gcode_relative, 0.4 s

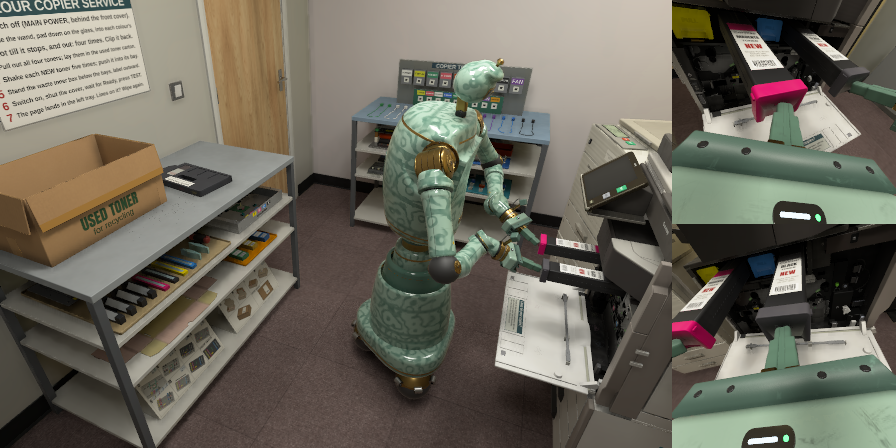R 448 -92 772, 92 22 -34, 23 -97 0, 0. L 428 83 773, 82 -45 -35, -48 -88 0, 0. Base. Camera 367 -1445 1629, -40 77 -50, 89 46 0

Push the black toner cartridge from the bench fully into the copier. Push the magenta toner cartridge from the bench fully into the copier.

T1 G91 G1 X92.6 Y6.6 Z0.0 A0.9 B-4.7 C-4.4 S0.0
T2 G91 G1 X97.1 Y3.9 Z0.1 A-1.8 B-5.0 C14.3 S1.0
M100 (base) 1.0 0.0 0.0
